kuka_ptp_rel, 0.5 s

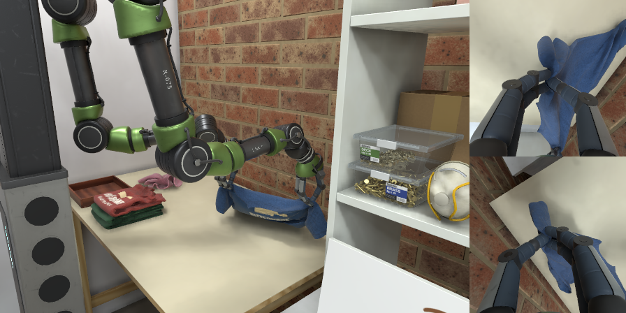R joints 0 7 89 -16 -52 -155, 603 -242 157, 12 0 -99, -94 33 -12, 0, tips 0 -7 145, 12 4 147, -12 4 146. L joints -33 -2 100 -34 -63 -129, 489 33 157, 12 0 -99, 97 19 12, 0, tips 0 8 145, 12 -4 146, -12 -3 146. Torso joints 798. Base. Camera -224 -889 587, 60 75 -27, 78 -63 0

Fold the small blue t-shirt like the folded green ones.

R: PTP_REL {A1 -2.59, A2 -0.58, A3 15.63, A4 -1.21, A5 -7.41, A6 0.75}
R: GRIP(0.4)
L: PTP_REL {A1 4.74, A2 2.17, A3 12.35, A4 0.33, A5 -3.78, A6 -7.40}
